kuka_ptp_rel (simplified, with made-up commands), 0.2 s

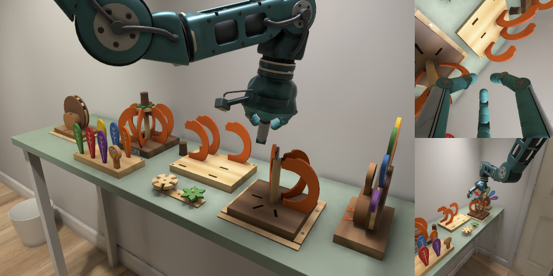R joints 26 25 76 3 -108 -54, 538 -125 163, 50 39 -78, 73 30 62, 29, tips 0 -23 153, 20 11 152, -20 12 152. Torso joints 830. Base. Camera 18 -446 381, 68 63 -37, 68 -73 -1

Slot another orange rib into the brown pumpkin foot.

PTP_REL {A1 -2.50, A2 0.40, A3 0.07, A4 -2.55, A5 3.15, A6 -4.63}
GRIP(28.8)
